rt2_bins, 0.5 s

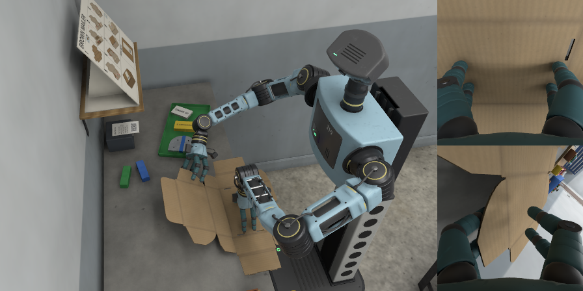R 540 -126 92, 32 82 -47, -48 57 67, 47, tips 19 -32 131, 19 32 131, -19 31 131, -19 -33 132. L 372 15 15, 0 0 -100, -1 100 0, 112, tips 18 66 131, 19 -67 131, -19 -66 131, -19 66 131. Base. Camera 624 831 1249, -13 -69 -72, -98 20 -1

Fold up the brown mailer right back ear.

0 132 127 125 128 136 129 146 128 128 128 128 128 128 128 128 128 128 128 127 128 128 128 128 128 128 1 128 128 128 128 128 128 128 128 128 128 129 128 128 128 128
